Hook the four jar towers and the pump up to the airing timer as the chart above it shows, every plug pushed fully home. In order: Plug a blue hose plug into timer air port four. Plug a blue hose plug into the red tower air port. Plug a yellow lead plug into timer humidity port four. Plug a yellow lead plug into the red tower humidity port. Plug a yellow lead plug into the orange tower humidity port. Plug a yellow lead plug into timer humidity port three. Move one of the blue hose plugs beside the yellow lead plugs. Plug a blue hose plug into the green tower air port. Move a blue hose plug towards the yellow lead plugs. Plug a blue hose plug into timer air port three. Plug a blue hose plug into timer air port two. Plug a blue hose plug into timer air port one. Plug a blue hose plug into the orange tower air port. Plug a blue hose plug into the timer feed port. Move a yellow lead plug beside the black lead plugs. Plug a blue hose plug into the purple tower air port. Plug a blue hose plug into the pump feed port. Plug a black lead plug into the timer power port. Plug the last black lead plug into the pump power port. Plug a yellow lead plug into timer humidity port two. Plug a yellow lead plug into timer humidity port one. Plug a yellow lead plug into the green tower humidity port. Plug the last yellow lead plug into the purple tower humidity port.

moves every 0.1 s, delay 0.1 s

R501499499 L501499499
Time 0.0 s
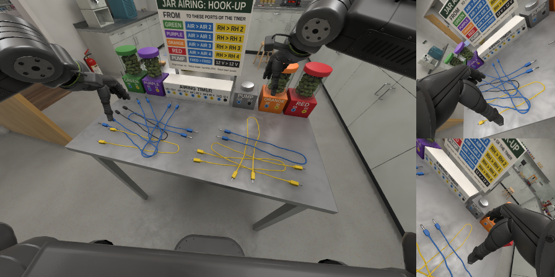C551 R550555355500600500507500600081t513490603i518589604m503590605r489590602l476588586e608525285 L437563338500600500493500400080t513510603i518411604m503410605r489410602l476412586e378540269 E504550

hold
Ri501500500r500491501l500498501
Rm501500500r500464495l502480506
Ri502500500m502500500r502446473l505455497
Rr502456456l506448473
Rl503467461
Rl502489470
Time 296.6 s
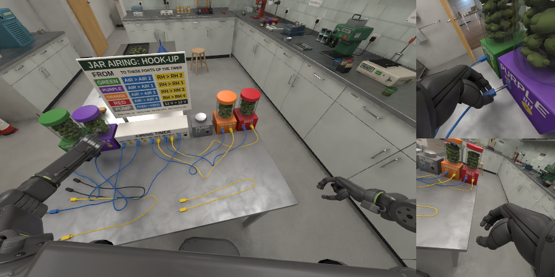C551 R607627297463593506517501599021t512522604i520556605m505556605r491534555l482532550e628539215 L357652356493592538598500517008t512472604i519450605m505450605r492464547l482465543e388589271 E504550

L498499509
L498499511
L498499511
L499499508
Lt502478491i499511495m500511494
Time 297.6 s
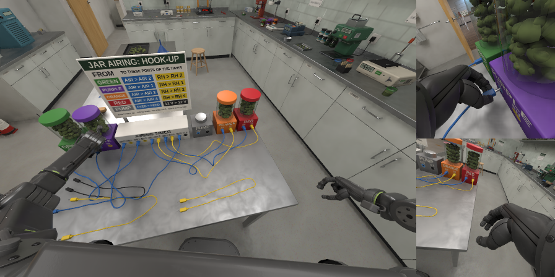C551 R607627297463593506517501599021t512522604i520556605m505556605r491534555l482532550e628539215 L356652361493592537598500518008t511472604i520451604m507451604r492464547l482465543e392590276 E504550

L501499501500500500500t505467482i497515493m497514492
L502499503500497500500t507458472i496520489m497519488
L503500505501494500500t508457471i496521489m498521487
L502501505505497501500t509457471i497522488m501523486
L500502506507502501500m499522486
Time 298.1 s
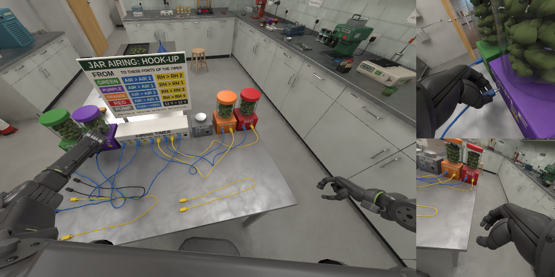C551 R607627298463593506517500599021t512522604i520556605m505556605r491534555l482532550e628540216 L356652361492592537598500521007t510471604i520451604m505451604r492464547l482465543e393591277 E504550

L498501506504506501500
L497499508499506500500
L499498509495502499500
L501498511494497498500t510457470m498521488
L502499513499493499500t511456469i497521490
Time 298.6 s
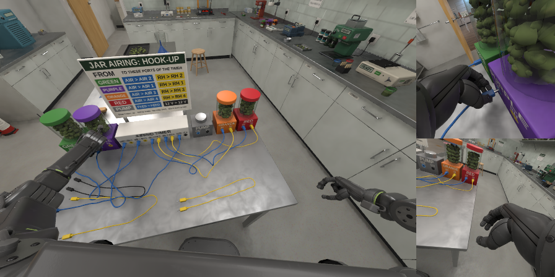C551 R607627298463593506517500599021t512522604i520556605m505556605r491534555l482532550e628540217 L356651363493592538598500518007t509471604i519452604m505451604r492464547l482465543e393591279 E504550

L502501514504493500500
L501503514507498502500
L499503514507503502500
L498502511503506501500
L498500509500507500500
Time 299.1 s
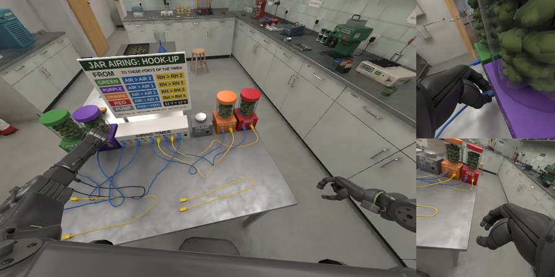C551 R607627298463593506517500599021t512522604i520556605m505556605r491534555l482532550e628540216 L355652366490591541597501523007t508470604i518451605m506450605r492464547l482465543e396592282 E504550

L499500509498503499500
L500500510499500499500
hold
L501501509501499500500
hold
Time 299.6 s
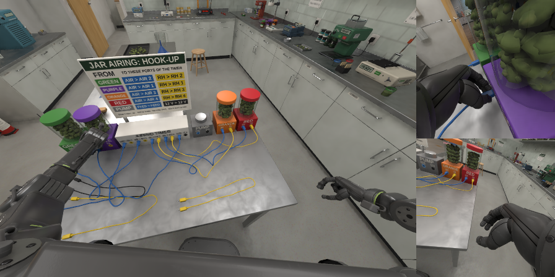C550 R607627298463593506517500599021t512522604i520556605m505556605r491534555l482532550e628540217 L355651366491592539598500521007t508471604i518451605m506451605r492464547l482465543e396592283 E504550

hold
hold
R489501508499501500500 L500500504t508467483i499516493m498516492
R477502514499502500500 L500500501t502489497i500505498m499505498e494496495
R461504523499504500500 L500500501t500501500i499499500m499500500
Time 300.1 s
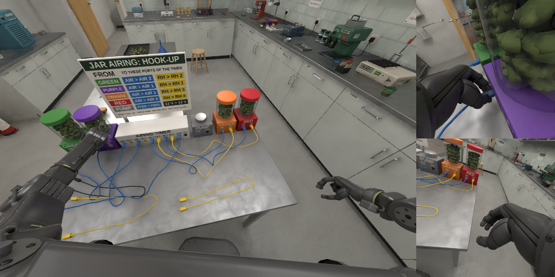C550 R605627298463593506517501599021t512522604i520556605m505556605r491534555l482532550e628540217 L355651366491591539598500522007t508471604i519451605m508451605r492464547l482465543e396592283 E504550

R450504531500507500500 L501498501i499498500m499499500
R440503536501508500500 L502488496t500501499i500498500m500498500
R435502539502509499500 L504475487t501502499i500498500m500498499
R432501540502509499500 L506459472500501499500t502507500i500494500m499495499r500500501l500500501
R431501539502509500500 L510449456500504499500t503505501i501495501m499495500r500502503l500501503
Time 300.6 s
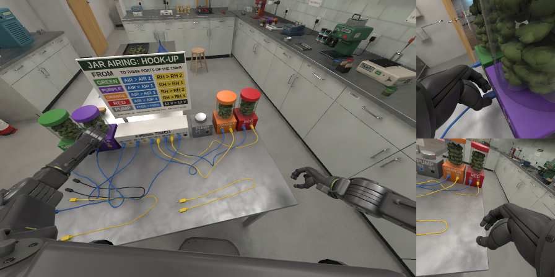C551 R584630309464593507525502597021t512522604i520556605m505556605r491534555l482532550e631553225 L356647363491591540598500521013t508474603i518448605m506447605r492464547l482465543e393589278 E504550

R431501537502509500500 L520451446500515500500t503503501i502497501m499498501r500503504l501503504
R434502534502509500500e482519590 L532460444499529500500t503500501r500501504l500501503
R444502529502507500500 L543475450498540500500m500501500r500500503
R456501523501506500500 L549486456497547499500r500500502l500500501
R473501514 L552494460496549499500r500500502l500500501e494408487
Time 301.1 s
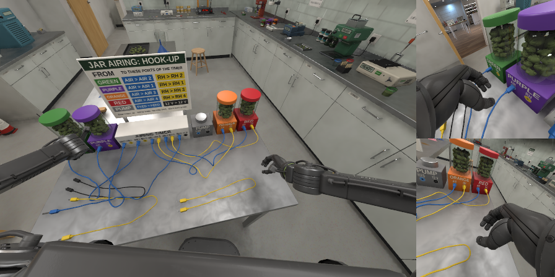C551 R560631324466593513536500593021t512522604i520556605m505556605r491534555l482532550e628561259 L365632345501591542600503493021t512478605i520444606m505444605r492466552l482466547e376566257 E504550

L552496461496550499500l500500501
L550496461497550499500r500500502l500500501
R499499499 L549496460497550499500l500500501
L548496460497551499500l500500501
L548497461497551499500r500500501l501500501
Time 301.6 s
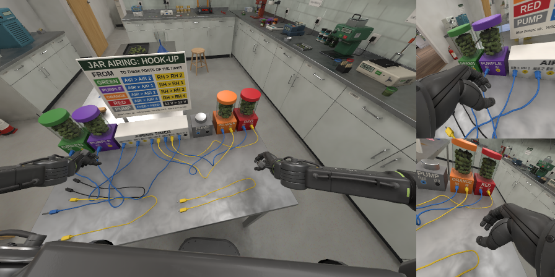C551 R554631327466593514538500592021t512522604i520556605m505556605r491534555l482532550e624563268 L385630331525592531573503432021t512478605i520444606m505444605r492466555l481467548e375537253 E504550

L548497462497551500500
L547498463498549500500
L542498467498544500500l500500501
R501500499 L535498472499537500500
L523498481499525500500
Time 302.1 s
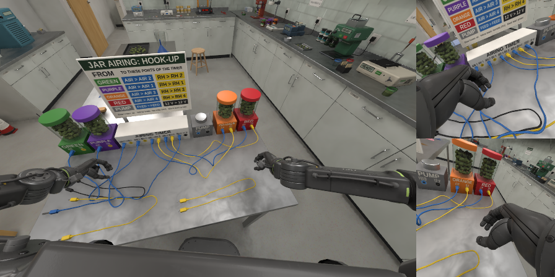C551 R554631327466593514538500592021t512522604i520556605m505556605r491534555l482532550e624563268 L403629317537593508518501402021t512478605i520444606m505444605r492466555l482467550e376533244 E504550

hold
hold
hold
hold
hold
hold
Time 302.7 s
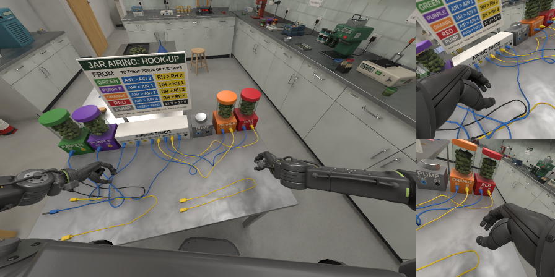C551 R554631327466593514538500592021t512522604i520556605m505556605r491534555l482532550e624563268 L408628313538593501501500400021t512478605i520444606m505444605r492466556l482467550e375534241 E504550

hold
R502500499
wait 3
R501499499
hold
hold
B500501503
B499506510
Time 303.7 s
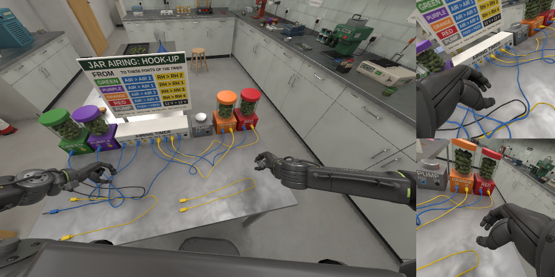C551 R555631327466593514538500592021t512522604i520556605m505556605r491534555l482532550e624563267 L408628313538593501501500400021t512478605i520444606m505444605r492466556l482467550e375534241 E504550

B498513522
B497519534
B496525545
B495531554
B494536563
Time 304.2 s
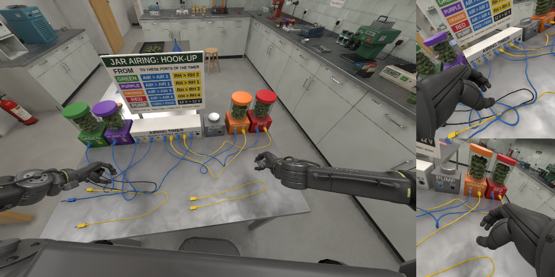C551 R554631327465593514538500592021t512522604i520556605m505556605r491534555l482532550e623563267 L407628313537593501501500400021t512478605i520444606m505444605r492466556l482467550e374534241 E504550

B493540570
B492543576
B491545579
B491545581
B491545581
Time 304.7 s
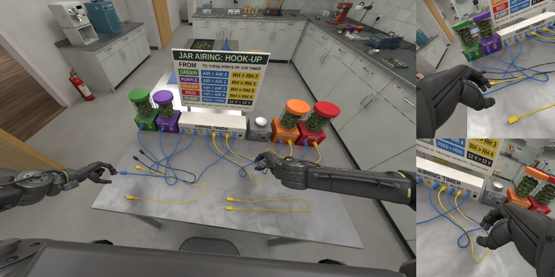C551 R555631327466593514538500592021t512522604i520556605m505556605r491534555l482532550e624563267 L407628313538593501501500400021t512478605i520444606m505444605r492466556l482467550e375534240 E504550

B491545580
B492543576
B493540571
B493536563
B494531555
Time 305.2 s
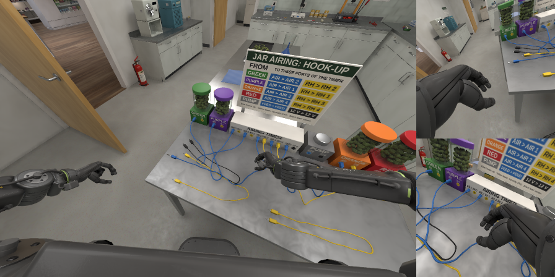C551 R555631327466593514538500592021t512522604i520556605m505556605r491534555l482532550e622563270 L408628313538593501501500400021t512478605i520444606m505444605r492466556l482467550e373534237 E504550

B496525545
B497519534
B498513522
B499506511
hold
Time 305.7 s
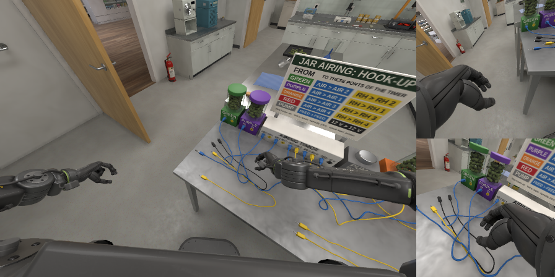C551 R556631327466593514538500592021t512522604i520556605m505556605r491534555l482532550e625563267 L408629313538593501501500400021t512478605i520444606m505444605r492466556l482467550e376534241 E504550

hold
hold
hold
hold
R488500505500502500500
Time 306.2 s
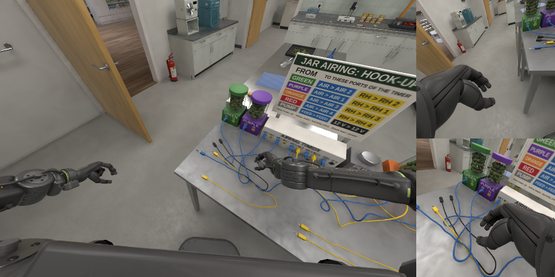C551 R555631327466593514538500592021t512522604i520556605m505556605r491534555l482532550e624563267 L407628313537593501501500400021t512478605i520444606m505444605r492466556l482467550e375534241 E504550

R476501513500503500500
R457503524500506500500
R441504532500507500500e451518563
R429504538501509500500e436520569
R424504540501510500500e427519565
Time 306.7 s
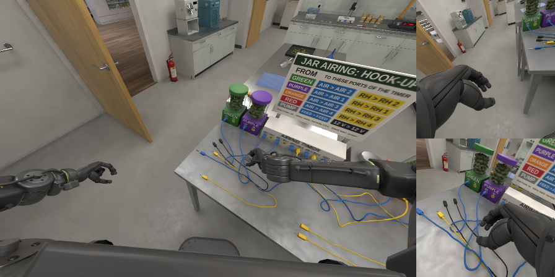C551 R544632334466593515543501590021t512522604i520556605m505556605r491534555l482532550e616567280 L407628313537593501501500400021t512478605i520444606m505444605r492466556l482467550e375534241 E504550

R421504540501510500500e419510561
R422506539501510500500e411494557
R428512537501509500500e409487548
R436520535501508500500e416495533
R453527528501506500500e435508517
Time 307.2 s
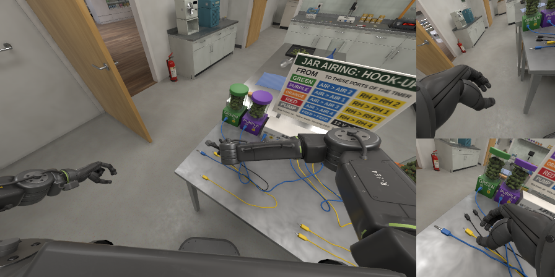C551 R515635350469593519554501584021t512522604i520556605m505556605r491534555l482532550e585570304 L408628313538593501501500400021t512478605i520444606m505444605r492466556l482467550e375534240 E504550

R469530519e454517506
R484523510e473515501
hold
hold
hold
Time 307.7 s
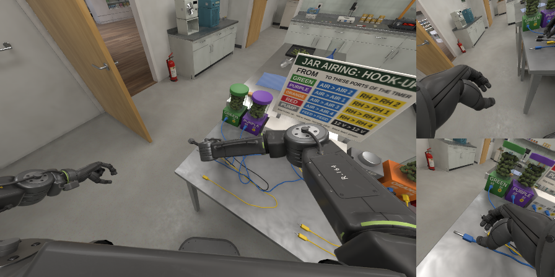C551 R502645358470593521558500581021t512522604i520556605m505556605r491534555l482532550e567573308 L408628313538593501501500400021t512478605i520444606m505444605r492466556l482467550e376534240 E504550

hold
R501500499
R501502499
R498511501500499500500
R495521504500498501500
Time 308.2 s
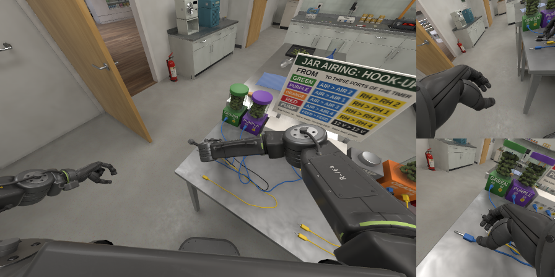C551 R501646358470593522558500581021t512522604i520556605m505556605r491534555l482532550e567574308 L408628313538593501501500400021t512478605i520444606m505444605r492466556l482467550e376534240 E504550

R491529506
R490533507501498501500e479519495
R491531506
R493526505501499500500t501502500i500498500m500497500
R495517503t501504500i500496500m500495500
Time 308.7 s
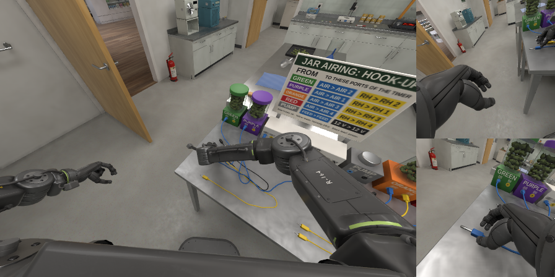C551 R498657361469593521556500583021t512523604i520556605m505556605r491534555l482532550e561580307 L408628313538593501501500400021t512478605i520444606m505444605r492466556l482467550e376534240 E504550

Ri500496500m500495500
Rt500504500i500496500m500494500
R500502499t500503500i500496500m500495500
Rt500499500i500496500m500501500
Ri500495500m500501500
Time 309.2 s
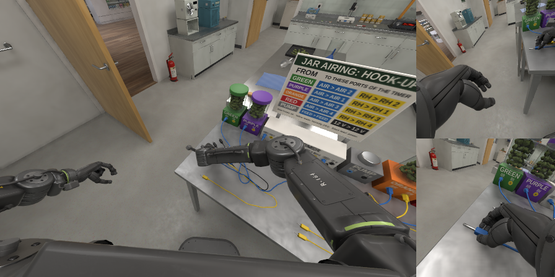C551 R497660362469593522556499583012t513526605i520550605m506550605r491534555l482532550e557583306 L408628313538593501501500400021t512478605i520444606m505444605r492466556l482467550e375534241 E504550

Rt500507498i499498499m500497499
Rt502519494i498494497m499491497r500500498l501501498
Rt503529488i498490495m499487495
Rt504529487i498487494m499487494r500500497
Rm499486494l500500498
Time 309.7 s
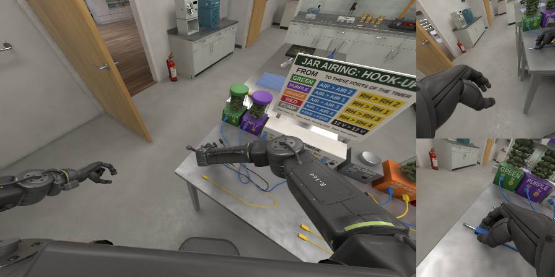C551 R497660362469593522556499583009t513528604i520549605m506549604r491534554l482533548e557583306 L408628313538593501501500400021t512478605i520444606m505444605r492466556l482467550e376534241 E504550

Rr500500498
Rr500500498l500500498
R500499498t503527487r500500498l501501498
R501488498
R503474498499501501500r500500498l500501498
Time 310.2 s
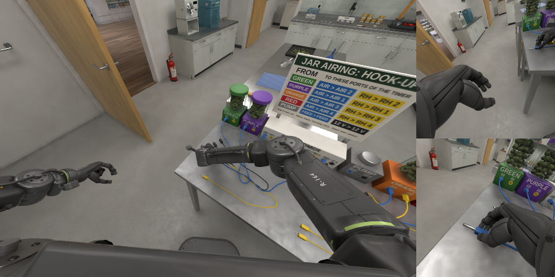C551 R497660362469593521556500583008t513528604i521549605m506549605r492534551l482534545e557583306 L408628313538593501501500400021t512478605i520444606m505444605r492466556l482467550e376534241 E504550

R512454498498505501500t503524490i497489496m498488494r500501498e521473509
R523438496497510502500t502520492i497490496m498489495r500501498l500500498e530464510
R535428494496516503500t503523490i497489495m499488494r500501498l500501499e539457508
R544424492495519504500t503525488i498487494m500487493e539446507
R554428490495522504500t503527487i498486494m499486493r500501499e541433503
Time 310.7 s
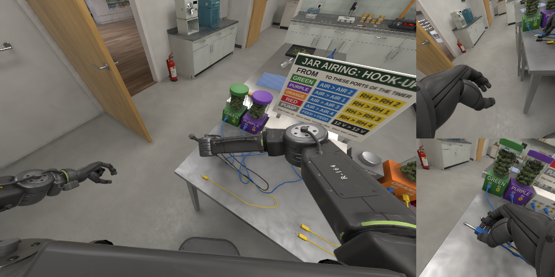C551 R504640360469592522565504576008t513528604i519550605m506549605r492535548l482535543e566573309 L408628313538593501501500400021t512478605i520444606m505444605r492466556l482467550e376534240 E504550

R563434487495524504500e539421498 Le500501502
R573446483496526504500r500501499e539417490
R580456479496527504500e539423482
R585464476496528504500e545440474
R587469475496528504500e549452467
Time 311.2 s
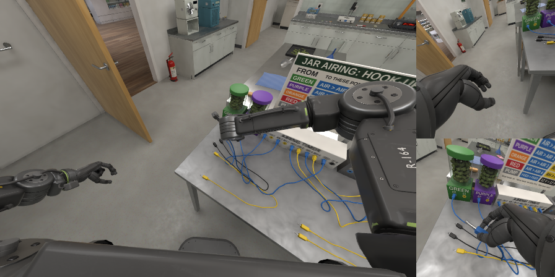C551 R529618355471592528585512551008t514528604i518550605m501547604r492536547l482535543e583545307 L408628313538593501501500400021t512478605i520444606m505444605r492466556l482467550e376534240 E504550

R588477474497528504500t500527488i499485494m503489494e551466463
R588486473497528504500e553480459
R588498472498527504500e553494457
R588508471498526504500
R587515470499525504500
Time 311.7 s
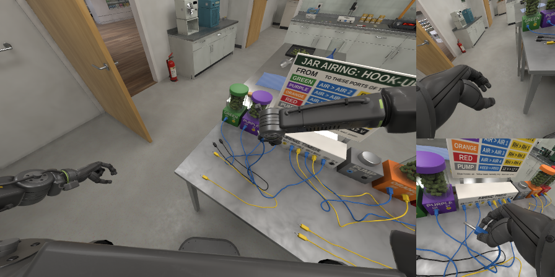C551 R563611346477591535597519516008t513528604i520549605m503548605r492536547l482535543e603532292 L408628313538593501501500400021t512478605i520444606m505444605r492466556l482467550e375534241 E504550

R587519469499525503500
R587521469500525503500
R586522469500525503500t500528487i497487495e540531442
R585523469500524503500e536536438
R585524467501522503500e530538436
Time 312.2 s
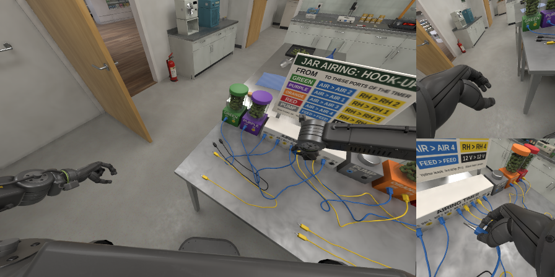C551 R597618335484590541596524484008t513528604i520549605m503548605r492536547l482535543e622540271 L408628313538593501501500400021t512478605i520444606m505444605r492466556l482467550e375535241 E504550

R584525465501520503500e523533438
R583526463501518503500e515527440
R582527462502516503500
R580528461502515503500
R580530461502514503500
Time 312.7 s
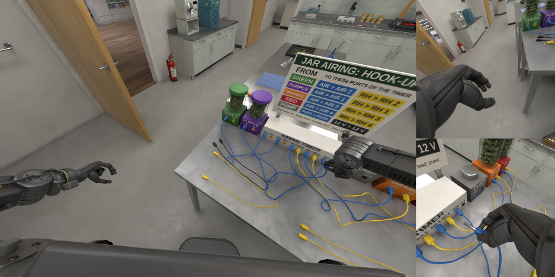C551 R629628322490589545587529461008t512528604i520549605m503548605r492536547l482535543e631552247 L407628313538593501501500400021t512478605i520444606m505444605r492466556l482467550e375534241 E504550

R577533463502514503500
R569542472502512502500
R558550484502509502500t500527487i497486494m502487493
R544546501e496509534 Le499500500
R532535514
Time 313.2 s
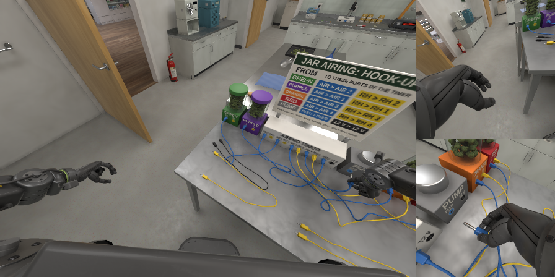C551 R657644311494587548578534448008t512528604i519549605m506548605r492536547l482535543e632555240 L407628313538593501501500400021t512478605i520444606m505444605r492466556l482467550e375534241 E504550

R518521516i499487494m497490495
hold
Rt504528487i499489495
Rt506527488m497487494
Rt506524490i499491496m498488494
